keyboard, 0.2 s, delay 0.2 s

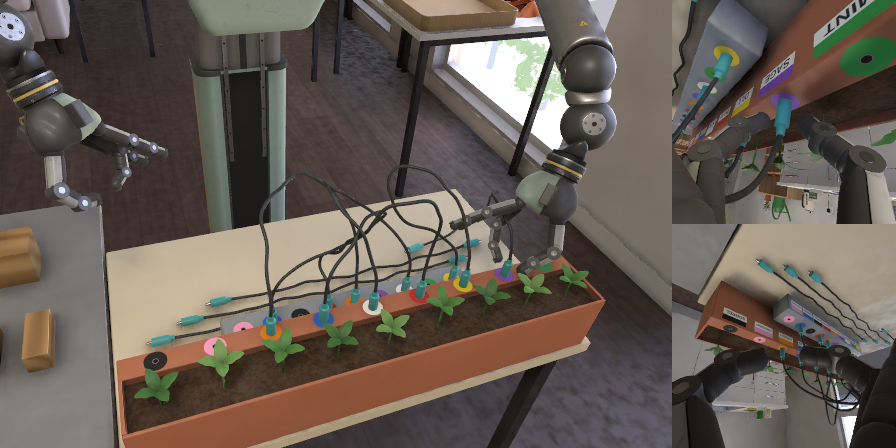R -286 468 591, 45 87 -20, 39 0 92, 25, tips 0 -22 129, 23 100 131, 0 20 130, -23 102 129. L 319 571 613, -36 84 -41, 83 9 -55, 24, tips 0 21 145, 23 -100 131, 0 -20 146, -23 -102 129. Base. Camera 711, 4 64 77, 100 -7 0

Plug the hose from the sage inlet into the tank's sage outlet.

L> d10 r23 w11 x2
